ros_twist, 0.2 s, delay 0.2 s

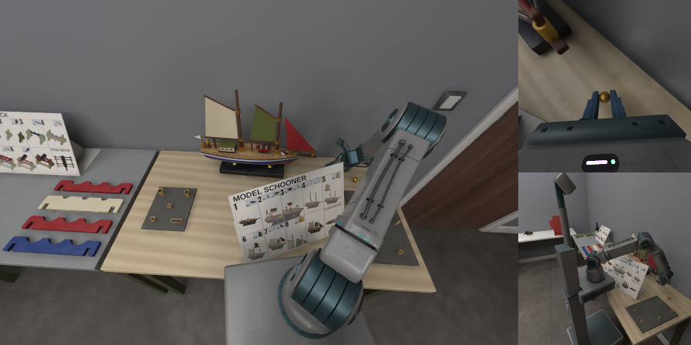R 592 -267 50, 44 36 -82, 64 -77 0, 20. Base. Head -7 51. Camera -1 140 800, 62 -8 -78, -13 -99 0

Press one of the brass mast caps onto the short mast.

twist: {linear: {x: 0.002, y: 0.005, z: 0.045}, angular: {x: 0.00, y: 0.00, z: 0.00}}
gripper: {position: 0.000}
cmd_vel: {linear: {x: 0.000, y: 0.000}, angular: {z: 0.00}}
head: {pan: 0.00, tilt: 0.00}
